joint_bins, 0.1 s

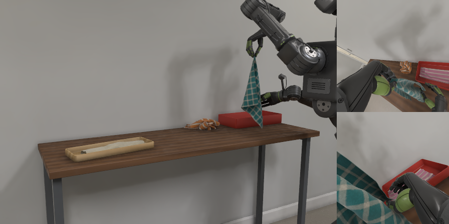R joints 31 18 -64 118 -23 -71 135, 485 52 157, 55 74 -38, 80 -60 0, 27, tips 15 26 124, 21 67 126, 4 68 126, -13 68 122, -27 71 110. L joints 140 18 -109 96 103 -100 111, 450 94 414, 0 -1 -100, -71 -71 1, 0, tips 15 -45 122, 21 -57 125, 4 -56 125, -12 -51 121, -28 -53 110. Torso joints 405. Base. Camera -851 1285 376, 88 -45 -16, -46 -89 0

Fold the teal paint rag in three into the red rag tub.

128 128 128 128 128 128 128 73 128 128 128 128 128 128 128 128 128 128 128 128 128 128 128 128 128 128 128 128 128 128 0 128 128 128 128 128 128 128 128 128 128 128 128 128 128 128 128 128 128 128
